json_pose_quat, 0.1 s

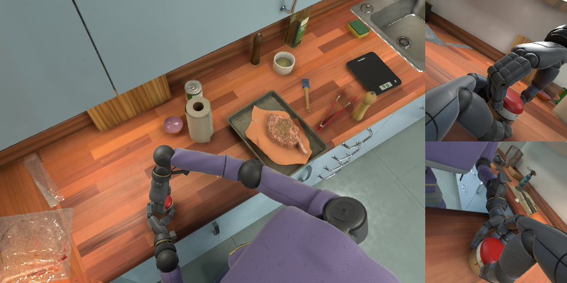R 554 -16 50, 1 0 -100, -37 93 0, 46, tips 17 9 106, 26 71 107, 7 71 107. L 551 -7 19, 30 -89 -34, -95 -32 0, 48, tips 16 -9 106, 26 -73 107, 7 -73 107. Camera 194 123 1199, 30 -33 -89, -76 -65 -1
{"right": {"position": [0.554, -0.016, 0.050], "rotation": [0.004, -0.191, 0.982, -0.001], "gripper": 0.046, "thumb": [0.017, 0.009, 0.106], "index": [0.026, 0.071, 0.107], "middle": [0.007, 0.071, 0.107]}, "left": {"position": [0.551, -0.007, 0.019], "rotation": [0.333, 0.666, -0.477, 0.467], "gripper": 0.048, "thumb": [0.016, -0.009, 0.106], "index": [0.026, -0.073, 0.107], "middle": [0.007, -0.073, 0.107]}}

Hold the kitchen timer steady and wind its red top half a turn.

{"right": {"position": [0.554, -0.015, 0.051], "rotation": [0.003, -0.174, 0.985, -0.002], "gripper": 0.032, "thumb": [0.017, 0.028, 0.103], "index": [0.026, 0.056, 0.104], "middle": [0.007, 0.063, 0.106]}, "left": {"position": [0.551, -0.007, 0.018], "gripper": 0.033, "thumb": [0.019, -0.042, 0.098], "index": [0.026, -0.049, 0.101], "middle": [0.007, -0.059, 0.105]}}
